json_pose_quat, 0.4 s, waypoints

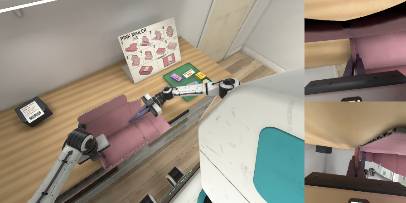R 501 -52 45, 10 97 -24, -99 10 1, 3. L 448 162 24, 1 0 -100, -10 -99 0, 9. Base. Camera 189 92 744, 40 -38 -84, -65 -76 3
{"right": {"position": [0.501, -0.052, 0.045], "rotation": [0.456, -0.526, 0.586, 0.415], "gripper": 0.003}, "left": {"position": [0.448, 0.162, 0.024], "rotation": [0.000, 0.999, -0.052, 0.005], "gripper": 0.009}, "base": [0.000, 0.000, 0.000]}

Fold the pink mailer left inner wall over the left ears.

{"right": {"position": [0.501, -0.052, 0.043], "rotation": [0.455, -0.528, 0.583, 0.418], "gripper": 0.043}, "left": {"position": [0.446, 0.162, 0.017], "rotation": [0.002, 0.999, -0.052, -0.002], "gripper": 0.000}}
